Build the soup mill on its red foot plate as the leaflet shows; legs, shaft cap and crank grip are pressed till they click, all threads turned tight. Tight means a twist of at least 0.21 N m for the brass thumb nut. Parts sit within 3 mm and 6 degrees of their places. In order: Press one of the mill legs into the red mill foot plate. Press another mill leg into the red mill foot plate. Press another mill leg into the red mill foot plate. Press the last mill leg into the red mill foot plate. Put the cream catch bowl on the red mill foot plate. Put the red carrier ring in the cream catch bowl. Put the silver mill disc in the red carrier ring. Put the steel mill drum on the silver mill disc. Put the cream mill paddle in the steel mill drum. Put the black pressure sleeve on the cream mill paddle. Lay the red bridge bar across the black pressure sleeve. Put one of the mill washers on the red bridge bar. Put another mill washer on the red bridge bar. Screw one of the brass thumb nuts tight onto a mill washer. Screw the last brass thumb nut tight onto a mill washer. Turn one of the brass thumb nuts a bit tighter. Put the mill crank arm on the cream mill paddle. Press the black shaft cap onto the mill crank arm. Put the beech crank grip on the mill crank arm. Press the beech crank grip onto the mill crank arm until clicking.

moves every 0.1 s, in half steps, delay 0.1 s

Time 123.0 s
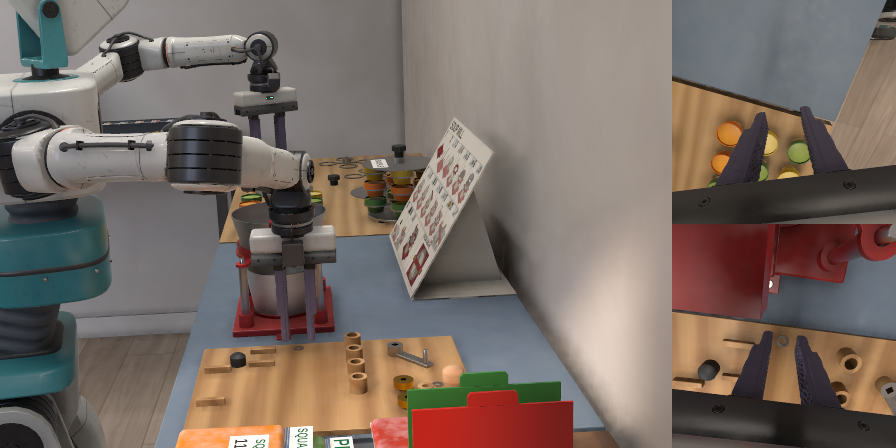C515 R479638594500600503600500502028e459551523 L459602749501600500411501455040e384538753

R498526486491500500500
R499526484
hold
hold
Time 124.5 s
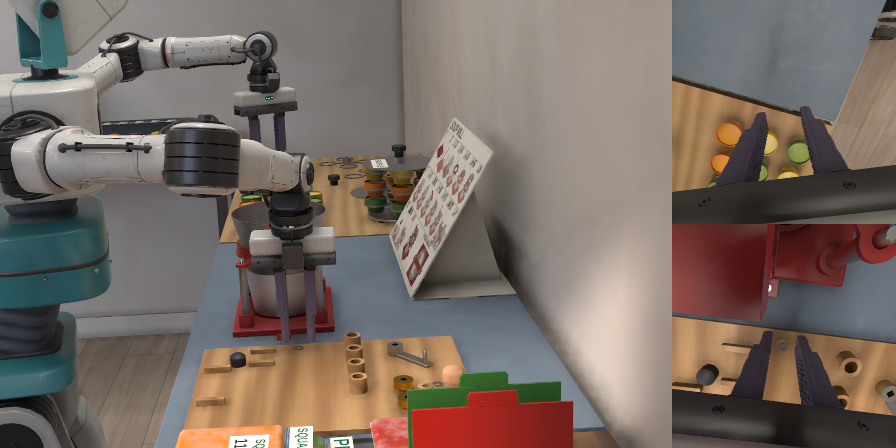C515 R479639595500600505600500502028e458552522 L459602749501600500411501455040e384539753

R499490484
R502460492
R500436500
R500460500
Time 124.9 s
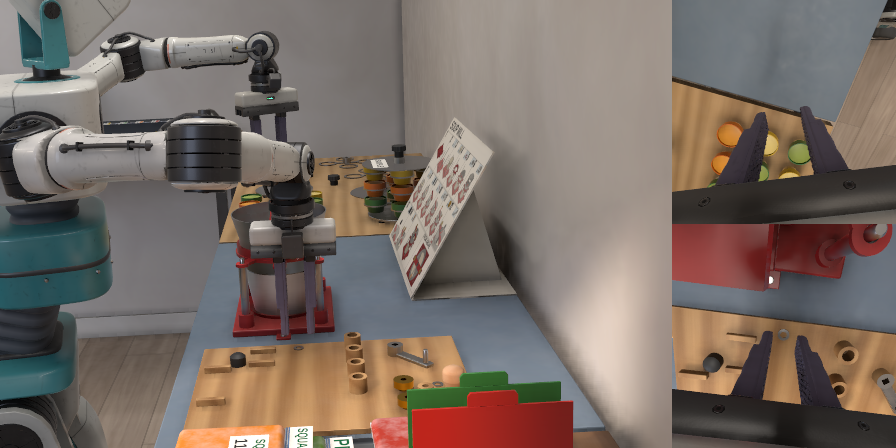C515 R479633593500600501600500502028e458550522 L459602748501600500411500455040e384539753

R501498498
R501522498
R500528500
R499518502
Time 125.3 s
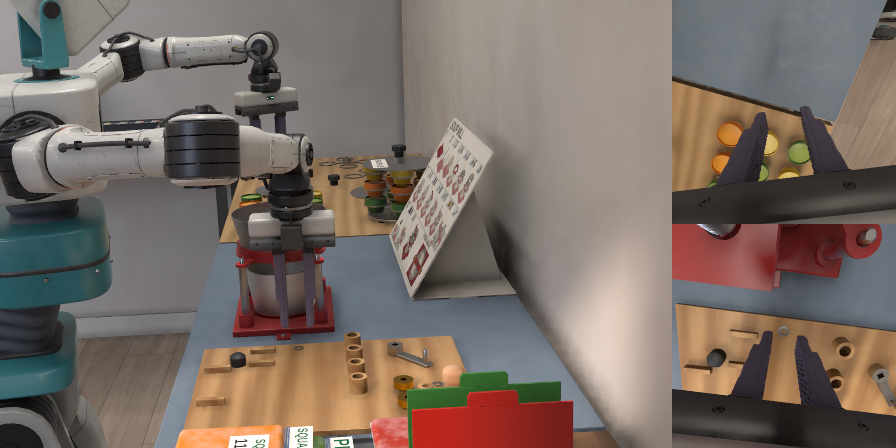C515 R479633593500600500600500502028e458549522 L459602748501600500411501455040e384539753

R500506500
hold
hold
R500512500
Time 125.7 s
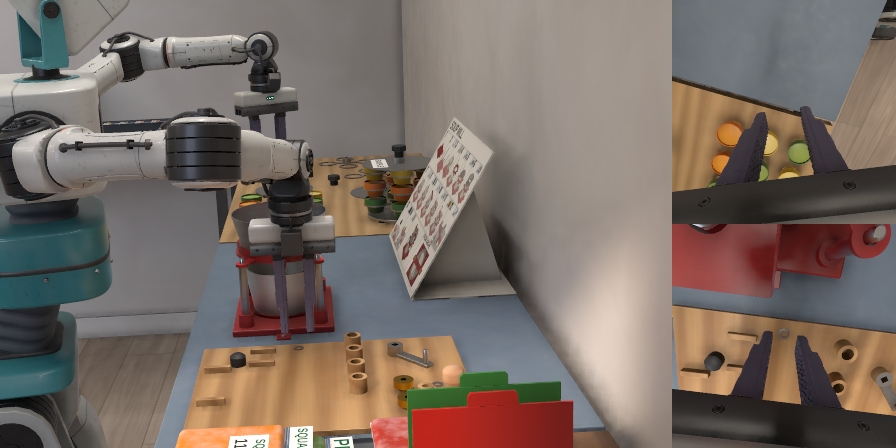C515 R479634593500600500600500502028e458550522 L459602749501600500411500455040e384539753

R502524501e504506504
R500528500e503502504
R499526502e503506504 Le501496498
R498524499500500500500
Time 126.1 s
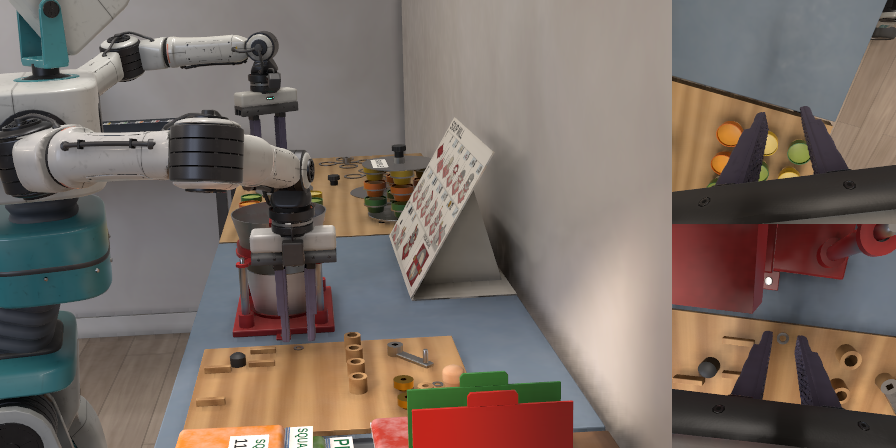C515 R479639593500600501600500502028e459551523 L459603749501600500411500455040e384538753

R500524500
R500514500
hold
R500504500498498499472
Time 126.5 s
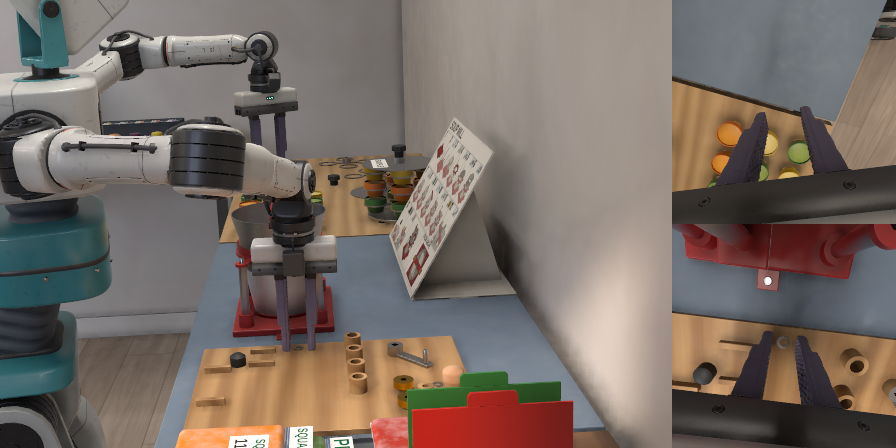C515 R479642593499600500600501501028e459553523 L459602749501600500411501455040e384538753

hold
hold
hold
hold
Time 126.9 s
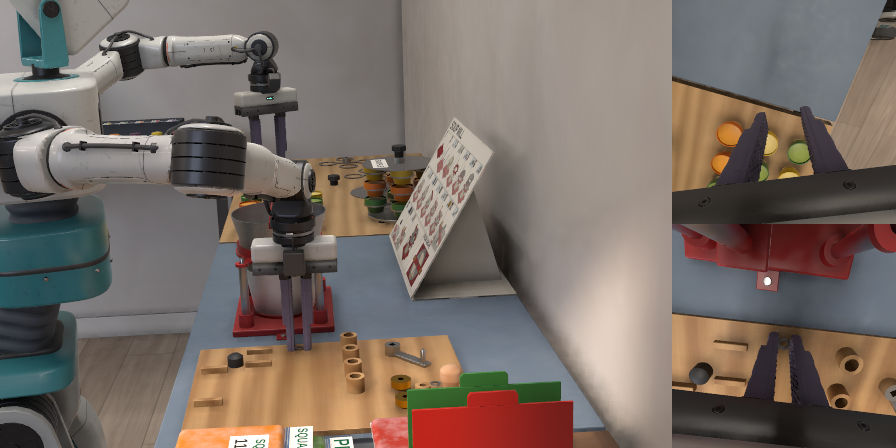C515 R479642593500600500600500502014e459553524 L459603749501600500411500455040e384538753

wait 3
R498484499
R498460499
R501430503
R500412504501500498500
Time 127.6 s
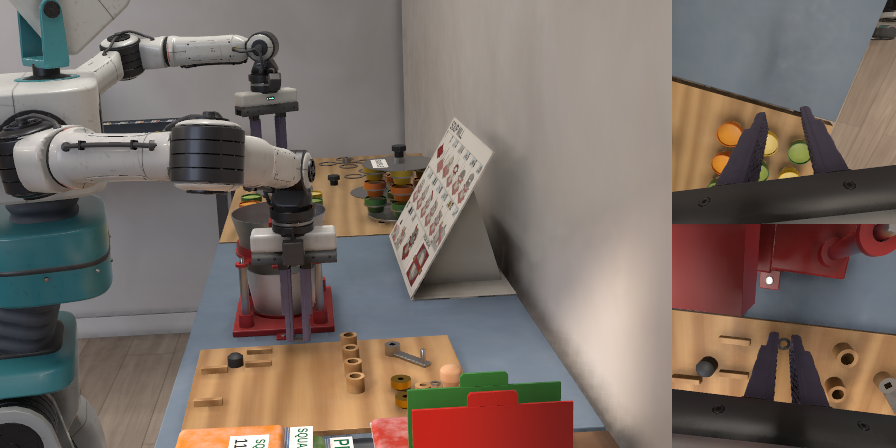C515 R479636593500600500600500502014e459551523 L459603749501600500411500455040e384538753

R498398517
R497388530e503446521
R495384538e506442532
R495386542e506446537
